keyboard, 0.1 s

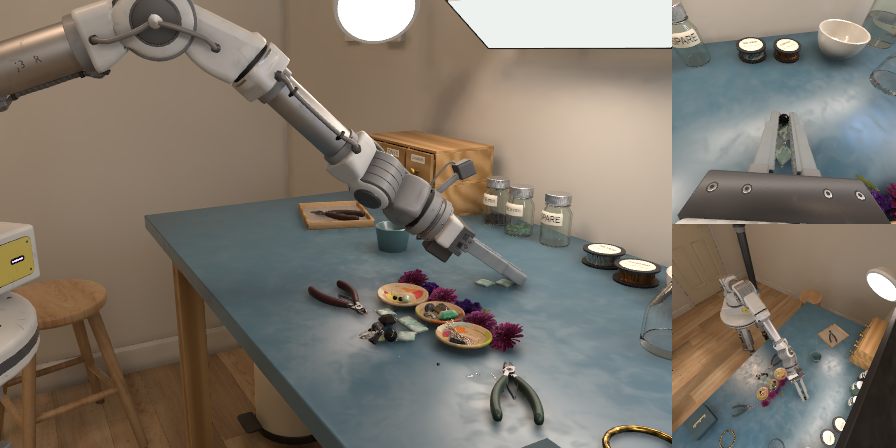R 254 314 840, 82 57 3, 4 0 -100, 14. Camera 329, 0 27 96, 100 1 0

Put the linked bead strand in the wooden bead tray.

> a1 r1 x14
